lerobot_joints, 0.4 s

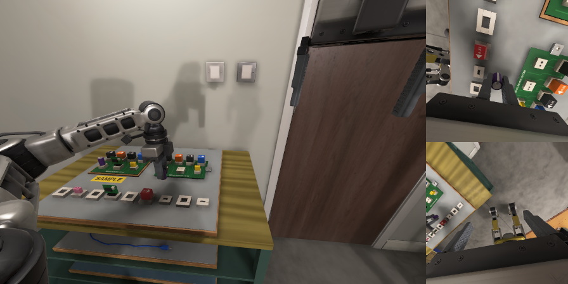R joints 150 -4 -125 56 -22 101 -133, 403 15 368, 0 0 -100, 0 -100 0, 110. L joints 74 84 -63 106 93 -102 -39, 368 425 97, -1 -1 -100, 88 47 -1, 21. Torso joints 278. Base. Camera 117 51 404, 76 50 -42, 55 -83 0
{"right_j1.pos": 150.0, "right_j2.pos": -4.3, "right_j3.pos": -125.2, "right_j4.pos": 56.2, "right_j5.pos": -22.3, "right_j6.pos": 101.4, "right_j7.pos": -132.9, "right_grip.pos": 100, "left_j1.pos": 74.4, "left_j2.pos": 83.7, "left_j3.pos": -62.9, "left_j4.pos": 106.3, "left_j5.pos": 92.5, "left_j6.pos": -101.8, "left_j7.pos": -39.3, "left_grip.pos": 19, "t1.pos": 277.6, "forward.pos": 0.0, "left.pos": 0.0, "turn_left.pos": 0.0}

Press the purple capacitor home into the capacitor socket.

{"right_j1.pos": 150.0, "right_j2.pos": -4.3, "right_j3.pos": -125.2, "right_j4.pos": 56.2, "right_j5.pos": -22.3, "right_j6.pos": 101.4, "right_j7.pos": -132.9, "right_grip.pos": 100, "left_j1.pos": 79.3, "left_j2.pos": 75.6, "left_j3.pos": -66.7, "left_j4.pos": 83.1, "left_j5.pos": 86.2, "left_j6.pos": -102.8, "left_j7.pos": -55.2, "left_grip.pos": 0, "t1.pos": 277.9, "forward.pos": 0.0, "left.pos": 0.0, "turn_left.pos": 0.0}
